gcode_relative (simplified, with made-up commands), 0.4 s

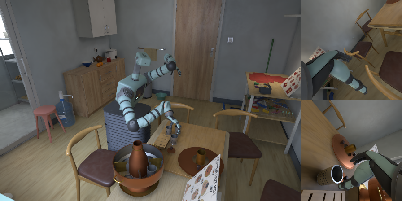R 573 -322 876, 7 -32 -94, 87 -44 21, 68, tips 12 -1 105, 18 79 105, 3 80 105. L 350 447 1068, 0 0 -100, -100 9 0, 81, tips 13 10 103, 18 -89 104, 3 -90 105. Base. Camera 876 -1447 1658, -36 83 -42, 92 39 -1

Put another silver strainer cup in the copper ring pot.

T1 G91 G1 X-0.4 Y1.6 Z-4.9 A0.0 B0.0 C0.0 S67.9
T2 G91 G1 X-0.1 Y-0.3 Z0.2
